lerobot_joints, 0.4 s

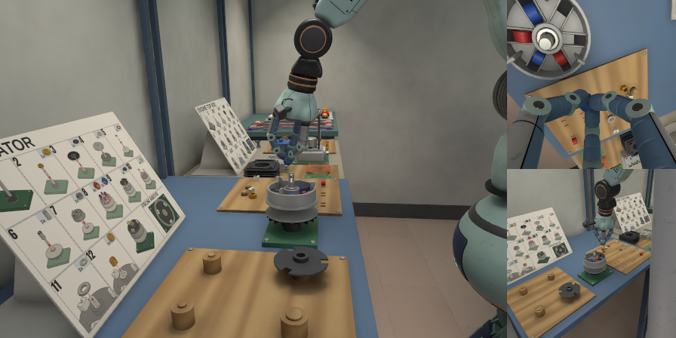R joints -12 8 123 -13 27 50, 427 76 149, 26 -2 -97, 85 -46 24, 4, tips 0 -13 146, 4 2 143, -11 7 146. Torso joints 287. Base. Camera 97 789 342, 48 -83 -27, -87 -49 -4
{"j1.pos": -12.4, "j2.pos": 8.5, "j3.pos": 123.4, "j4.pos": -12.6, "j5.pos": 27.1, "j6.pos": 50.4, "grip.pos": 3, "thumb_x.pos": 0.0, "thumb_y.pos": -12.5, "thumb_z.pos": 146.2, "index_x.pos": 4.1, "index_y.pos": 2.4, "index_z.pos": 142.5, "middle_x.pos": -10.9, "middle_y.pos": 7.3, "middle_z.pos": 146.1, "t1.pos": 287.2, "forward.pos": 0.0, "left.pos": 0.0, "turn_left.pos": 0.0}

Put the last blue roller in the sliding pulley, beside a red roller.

{"j1.pos": -22.4, "j2.pos": 10.0, "j3.pos": 127.4, "j4.pos": -35.4, "j5.pos": 20.3, "j6.pos": 112.8, "grip.pos": 0, "thumb_x.pos": 0.0, "thumb_y.pos": -2.3, "thumb_z.pos": 141.1, "index_x.pos": 0.3, "index_y.pos": 0.3, "index_z.pos": 140.0, "middle_x.pos": -0.8, "middle_y.pos": -4.7, "middle_z.pos": 138.1, "t1.pos": 287.2, "forward.pos": 0.0, "left.pos": 0.0, "turn_left.pos": 0.0}
